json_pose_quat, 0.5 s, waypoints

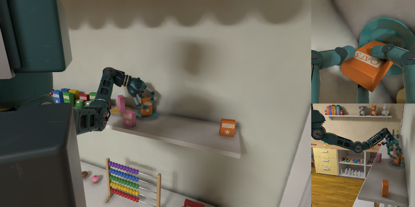R 555 -414 73, 3 -59 -81, 46 72 -52, 32, tips 0 -23 150, 19 11 150, -25 14 152. Camera -258 -117 353, 88 -37 -31, -38 -92 2
{"arm": {"position": [0.555, -0.414, 0.073], "rotation": [0.085, 0.219, 0.925, -0.299], "gripper": 0.032, "thumb": [0.000, -0.023, 0.150], "index": [0.019, 0.011, 0.150], "middle": [-0.025, 0.014, 0.152]}}

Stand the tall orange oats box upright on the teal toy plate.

{"arm": {"position": [0.555, -0.414, 0.069], "gripper": 0.017, "thumb": [0.000, -0.020, 0.149], "index": [0.013, 0.008, 0.148], "middle": [-0.014, 0.009, 0.148]}}
